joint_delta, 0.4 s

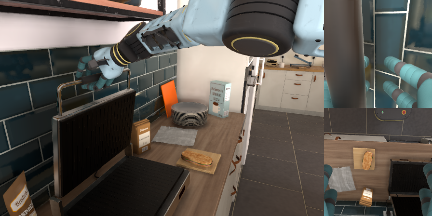R joints -31 135 66 106 -46 100 146, 366 -176 557, 0 0 -100, 0 100 0, 112, tips 19 -66 131, 19 66 131, -19 66 131, -19 -66 131. L joints 100 5 -114 45 -118 36 63, 792 72 418, 87 -5 -49, 49 -3 87, 18, tips 19 15 131, 19 -19 132, -19 -19 132, -19 15 131. Torso joints 814. Camera 343 596 540, 35 -88 -31, -93 -37 -1

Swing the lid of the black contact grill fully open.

R496502498495498499496500 L495494499489500495498496t500501500i500504500m500505499r500501501
